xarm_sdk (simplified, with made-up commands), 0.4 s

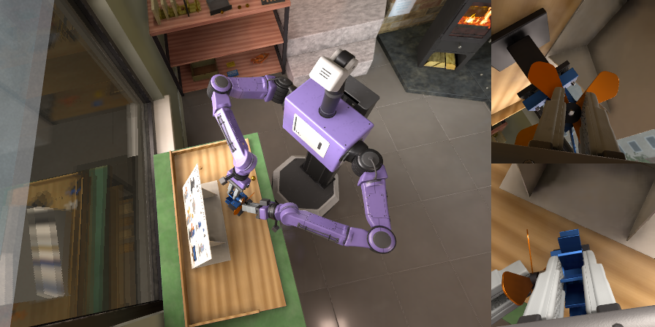R 534 -49 183, 49 7 -87, 12 -99 0, 23. L 522 26 136, 50 -77 -41, 70 8 71, 20. Base. Camera 634 308 1314, -19 -35 -92, -76 64 -9
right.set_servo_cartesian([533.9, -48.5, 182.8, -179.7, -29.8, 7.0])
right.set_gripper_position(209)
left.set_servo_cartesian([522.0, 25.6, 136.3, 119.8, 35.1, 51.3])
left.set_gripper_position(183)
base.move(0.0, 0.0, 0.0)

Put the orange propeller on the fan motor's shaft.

right.set_servo_cartesian([534.3, -49.4, 182.7, -179.8, -29.8, 7.1])
right.set_gripper_position(417)
left.set_servo_cartesian([522.0, 24.7, 136.3, 119.8, 35.1, 51.3])
left.set_gripper_position(328)
base.move(0.1, 0.0, 0.0)
